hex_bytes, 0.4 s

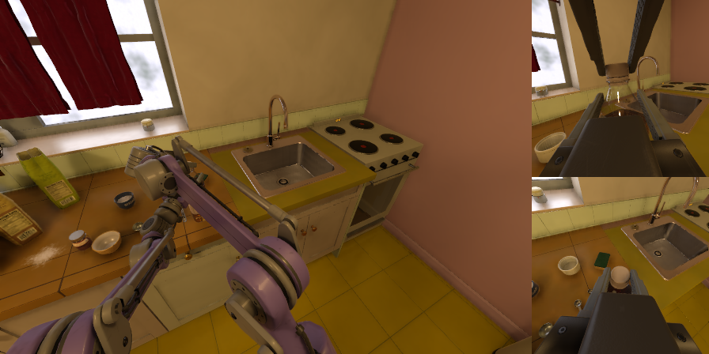R -284 425 624, 9 57 82, 99 0 -10, 35. L -282 480 634, 23 -17 96, 97 0 -24, 62. Camera 698, 0 61 79, 100 0 0

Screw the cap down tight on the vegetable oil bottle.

7FC8037F96EB7EB8B7AE58008008008008008004BC
